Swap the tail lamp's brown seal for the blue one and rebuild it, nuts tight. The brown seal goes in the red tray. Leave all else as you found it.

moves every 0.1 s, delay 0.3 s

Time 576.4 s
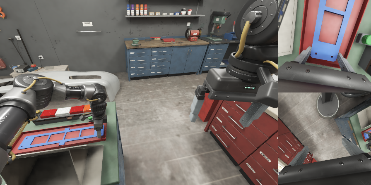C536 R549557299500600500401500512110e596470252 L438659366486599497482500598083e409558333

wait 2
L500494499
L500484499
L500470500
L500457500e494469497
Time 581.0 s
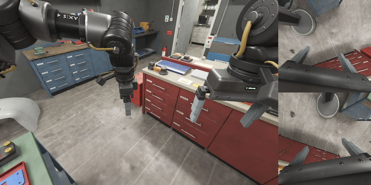C536 R549557299500600500401500512110e596470252 L487586345500600500481500598094e431503320

B500500426
B500500432
B500500439
B500500445
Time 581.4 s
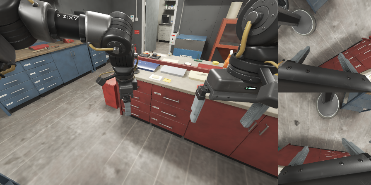C536 R549557299500600500401500512110e596470252 L487586345500600500482500598094e431503321

B500500452
L498500500 B500500461
L498500500 B500500469
R498500500 B500500478
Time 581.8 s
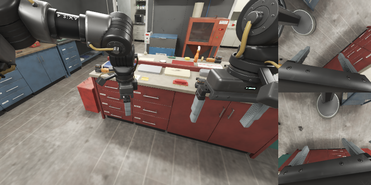C536 R549557299500600500401500512110e596470252 L487586345500600500482500598094e431503321

B500500487
R498500501 L498500500 B500500496
B503500504
B508500513
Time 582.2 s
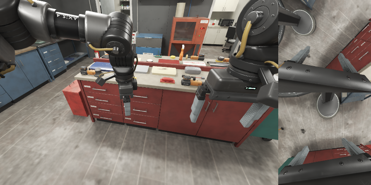C536 R549557299500600500401500512110e596470252 L487586345500600500482500598094e430503321

B513500521
R499500503 B518500528
L499501502 B522501535
B527501543
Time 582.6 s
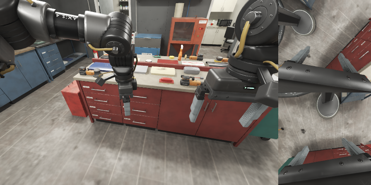C536 R549557299500600501401500512110e596470253 L486585345500600500482500598094e430503322

L498500501 B531501549
B536502554
B539502561
B542502565
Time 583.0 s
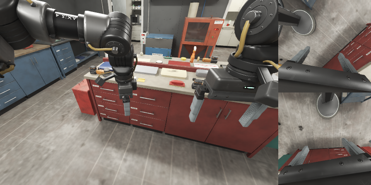C536 R548557299500600500401500512110e595470252 L486586345500600500481500598094e430503321

L499501501 B546503570
R498500501 B549503575
L498500500 B552504580
B553504581
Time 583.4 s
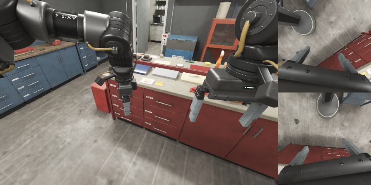C536 R548557299500600500401500512110e595470252 L486585345500600500481500598094e430503321

B555504585
B556504584
B557505588
B558505589
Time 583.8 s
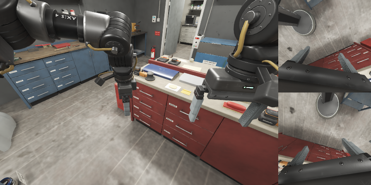C536 R548557299500600500401500512110e595470253 L486585345500600500481500598094e429503321

B558505588
B558505587
L498500500500499500500 B557505587
B556505586
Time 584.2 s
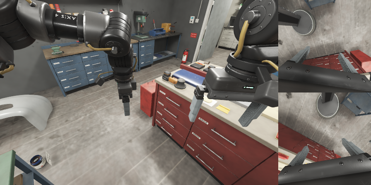C536 R548557299500600500401500512110e595470252 L486586345500600500481500598094e429503321

B554505583
B553505580
B550504574
B548504571
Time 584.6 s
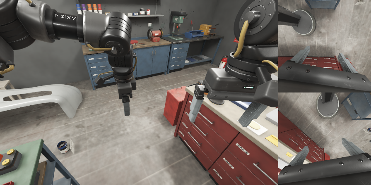C536 R548557299500600500401500512110e595470252 L486586344500600500481500598094e429503320

B543504565
B540503561
L500499498 B537503554
B533503549
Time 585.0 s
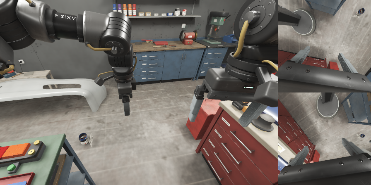C536 R548557299500600500401500512110e595470252 L486586344500600500481500598094e430503320

B529502543
R501500499 B524502534
B520502527
L501499498 B515501521
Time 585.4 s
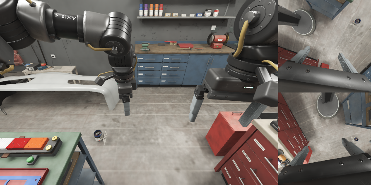C536 R548557299500600500401500512110e595470252 L486586345500600500481500598094e430503320

B510501514
R501499497 L502499498500501500500 B505501507
B503501504
B506501503
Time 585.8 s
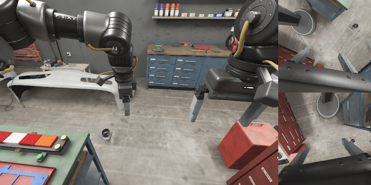C536 R549557299500600500401500512110e596470252 L486586344500600500481500598094e430503320

B513501503
B520501501
B528501498
B534501496
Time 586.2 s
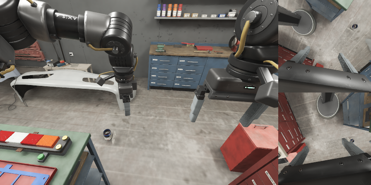C536 R549557299500600500401500512110e596470253 L486585345500600500482500598094e430503321

B541500495
B546500494
B553500494
B558499496
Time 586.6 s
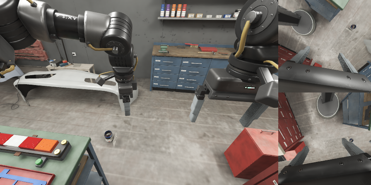C536 R549557299500600500401500512110e596470253 L487586345500600500482500598094e431503321

B562499496
B566499499
B570499501
B573499501
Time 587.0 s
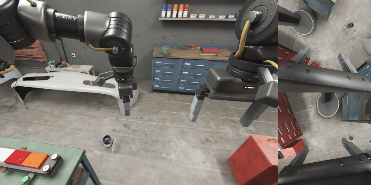C536 R549557299500600501401500512110e596470253 L486585345500600500482500598094e430503322

B575499502
B576499504
B577499505
B578499506
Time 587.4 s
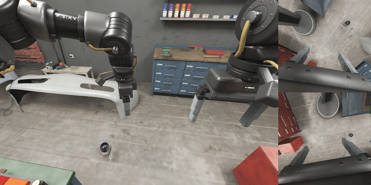C536 R549557299500600500401500512110e596470252 L487586345500600500482500598094e430503321

B577499506
B576499507
B574499508
B573500508
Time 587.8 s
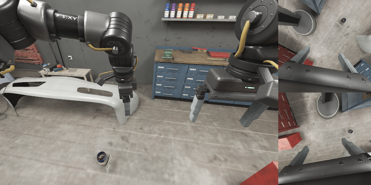C536 R549557299500600500401500512110e596470252 L486586345500600500481500598094e430503321

B568500508
B565500506
B562499505
B556499505
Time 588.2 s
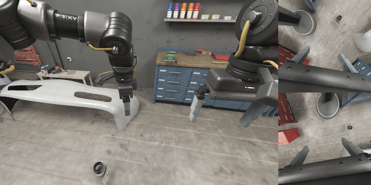C536 R549557299500600500401500512110e596470252 L486586345500600500482500598094e430503321

B551500506
B545500507
B540500504
B533500502
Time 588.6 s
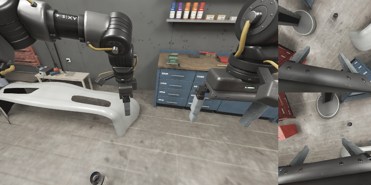C536 R549557299500600500401500512110e596470252 L487586344500600500482500598094e430503320

B526500502
B519500502
B512499501
hold
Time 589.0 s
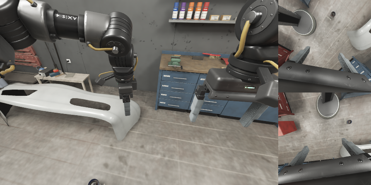C536 R549557299500600500401500512110e596470252 L487586344500600500482500598094e431503320

hold
hold
hold
hold
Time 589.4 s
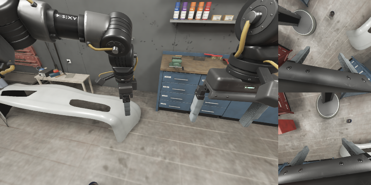C536 R549557299500600500401500512110e596470251 L486586344500600499481500598094e430503320

hold
hold
hold
hold
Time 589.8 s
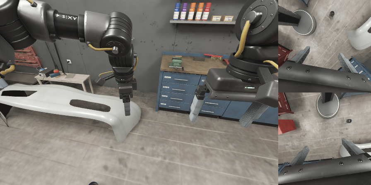C536 R549557299500600500401500512110e596470253 L487586345500600500482500598094e430503321

B500500501
B502500506
B506500516
B510500529
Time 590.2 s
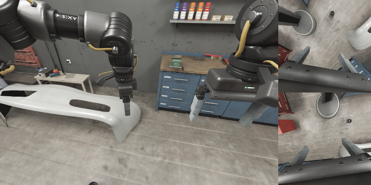C536 R549557299500600500401500512110e596470252 L487586345500600500481500598094e430503321

L498501502 B514501542
R497500503 B518501554
B522501563
B524502570
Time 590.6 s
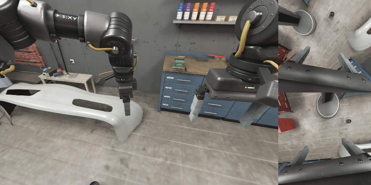C536 R549557299500600500401499512110e595470253 L486585345500600500482500598094e430503321

L499500500 B527502579
B529502584
L498500500 B529503586
B530503588
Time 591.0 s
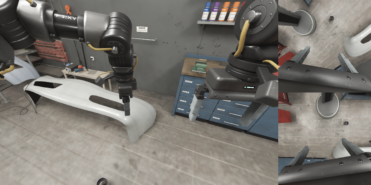C536 R548557299500600500401500512110e595470256 L486586345500600500481500598094e427503320

R498500500 B530503587
B529503581
B527503579
B525502571
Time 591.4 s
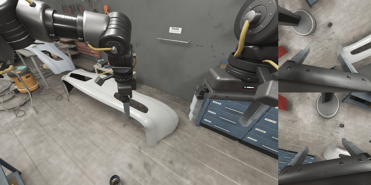C536 R548557299500600500401500512110e595470252 L486586345500600500481500598094e429503321

B522502561
L501499498 B519502552
B515502542
B511501530
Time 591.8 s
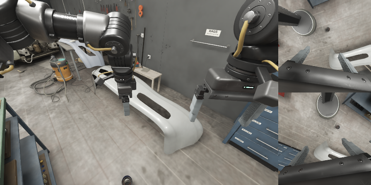C536 R548557299500600500401500512110e596470252 L486586344500600500481500598094e430503320

R502499497 B507501518
L502499499
B501501506
B501501512
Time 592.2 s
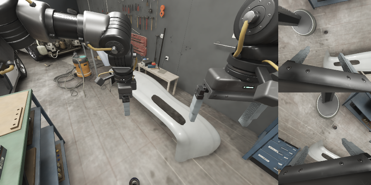C536 R548557299500600500401500512110e596470252 L486586344500600500482500598094e430503320

B503501523
B504501532
R497501503 L497501502 B505501540
B506501547
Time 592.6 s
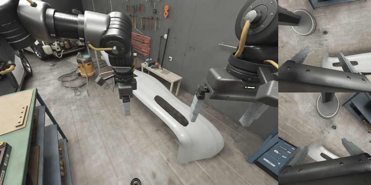C536 R549557299500600500401500512110e595470253 L486585345500600500482500598094e430503321

R499500500 L499500499 B507501555
B507501561
B508502567
B509502572
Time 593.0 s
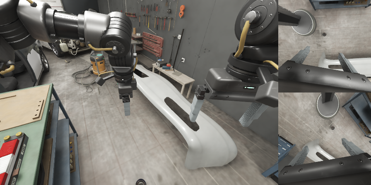C536 R549557299500600500401500512110e596470252 L486586345500600500481500598094e430503320

R498500501 L498500501 B509502576
B510502581
B510502584
L499500499 B511502586
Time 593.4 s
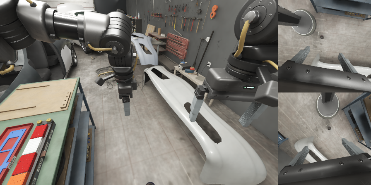C536 R548557299500600500401500512110e595470253 L486586345500600500481500598094e430503321

L499500499 B510502586
B510502588
B510502586
B510502585
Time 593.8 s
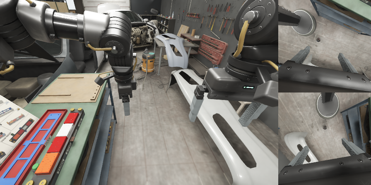C536 R548557300500600500401500512110e596470252 L486586345500600500481500598094e430503320

B510502581
B509502578
B508502573
B507502569
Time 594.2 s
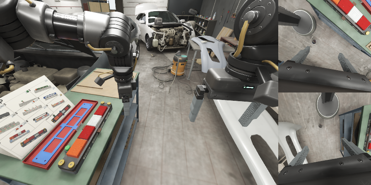C536 R548557300500600500401500512110e596470252 L486586345500600500481500598094e430503321

B507502564
B506502557
B505502549
R501500499 B505502543
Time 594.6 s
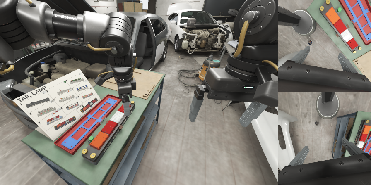C536 R548557300500600500401500512110e596470252 L486586345500600500481500598094e430503320

L502499499 B504502535
B503502526
B501502516
R502500498 L502500499 B501502509
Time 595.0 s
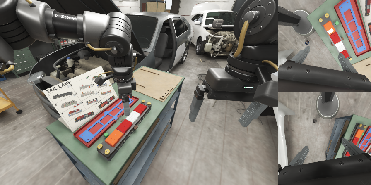C536 R548557299500600500401500512110e596470252 L486586345500600500482500598094e430503321

B500502504
B500502504
B500502505
B501502507
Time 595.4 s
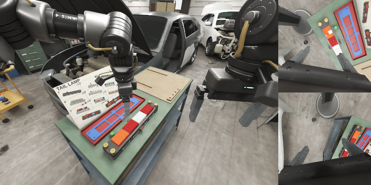C536 R549557299500600500401500512110e596470252 L486586345500600500482500598094e430503321

B502502508
B502502509
B502502509
B502502510
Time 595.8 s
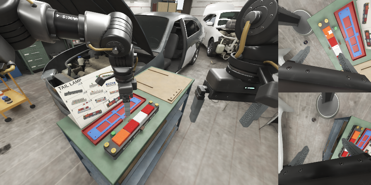C536 R549557299500600500401500512110e596470252 L486586345500600500482500598094e430503321

B502502512
B502502513
B502502515
B503502516
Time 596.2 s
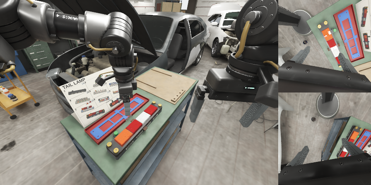C536 R549557299500600500401500512110e596470252 L486586345500600500482500598094e430503321

B503502516
B503502516
B502502517
B503502518
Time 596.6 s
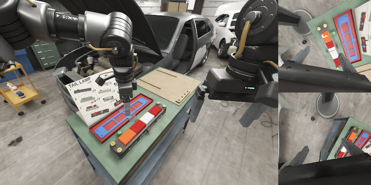C536 R549557299500600500401500512110e596470252 L487586345500600500482500598094e430503321

B503502519
B503502518
B503502518
B503502519
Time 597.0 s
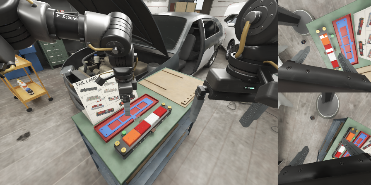C536 R549557299500600500401500512110e596470252 L486586345500600500482500598094e430503321

B503502518
B502502518
B502502517
B503502518
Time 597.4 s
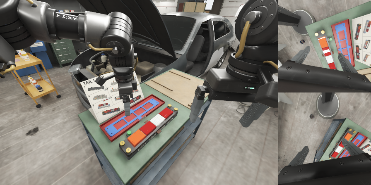C536 R549557299500600500401500512110e596470252 L486586345500600500481500598094e430503321

B503502517
B502502514
R500500501 B502502512
B502502513
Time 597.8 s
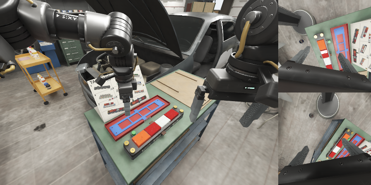C536 R549557299500600500401500512110e596470252 L486586345500600500482500598094e430503321

B502502512
B501502510
B501502509
B501502507
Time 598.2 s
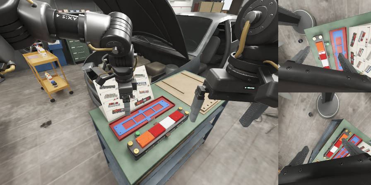C536 R549557299500600500401500512110e596470252 L486586345500600500481500598094e430503321

B501502506
B500502504
hold
hold
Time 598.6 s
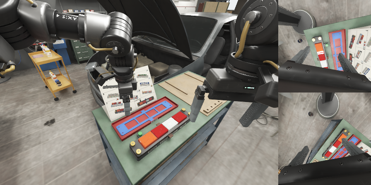C536 R549557299500600500401500512110e596470252 L487586345500600500482500598094e430503321

hold
hold
hold
B500500500
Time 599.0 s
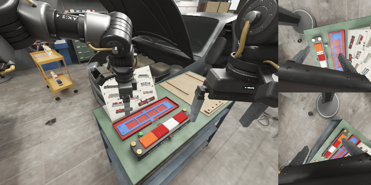C536 R549557299500600500401500512110e596470252 L486586345500600500482500598094e430503321

hold
hold
hold
hold
